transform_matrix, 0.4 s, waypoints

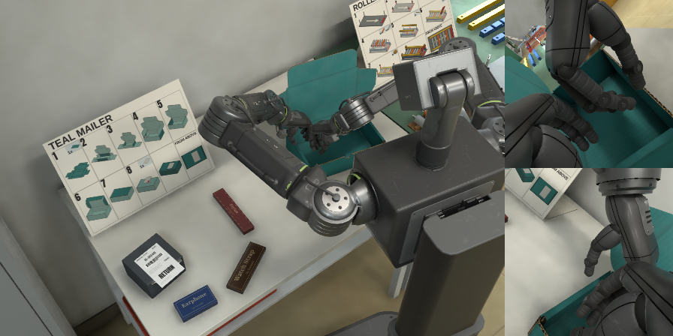R 447 39 127, -9 13 -99, 93 36 -4, 9, tips 13 29 105, 17 50 105, 4 50 105, -11 51 102, -23 52 92. L 514 63 115, 0 -3 -100, -5 100 -3, 26, tips 12 -20 104, 18 -58 106, 4 -59 105, -11 -59 102, -23 -61 92. Base. Camera -549 598 1391, 61 -22 -76, -39 -92 -5
right matrix: -0.351 0.932 -0.092 0.447 0.924 0.361 0.130 0.039 0.155 -0.040 -0.987 0.127; gripper: 0.009; thumb: 0.013 0.029 0.105; index: 0.017 0.050 0.105; middle: 0.004 0.050 0.105; ring: -0.011 0.051 0.102; little: -0.023 0.052 0.092
left matrix: -0.999 -0.053 0.000 0.514 -0.053 0.998 -0.031 0.063 0.001 -0.031 -1.000 0.115; gripper: 0.026; thumb: 0.012 -0.020 0.104; index: 0.018 -0.058 0.106; middle: 0.004 -0.059 0.105; ring: -0.011 -0.059 0.102; little: -0.023 -0.061 0.092
base: 0.000 0.000 0.000

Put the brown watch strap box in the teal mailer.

right matrix: 0.087 0.993 0.080 0.435 0.995 -0.091 0.039 -0.126 0.046 0.077 -0.996 0.148; gripper: 0.034; thumb: 0.013 0.016 0.105; index: 0.017 0.062 0.105; middle: 0.004 0.062 0.105; ring: -0.011 0.064 0.102; little: -0.023 0.066 0.092
left matrix: -0.999 -0.053 0.000 0.514 -0.053 0.998 -0.031 0.063 0.002 -0.031 -1.000 0.115; index: 0.018 -0.059 0.106; ring: -0.010 -0.060 0.102; little: -0.023 -0.060 0.092
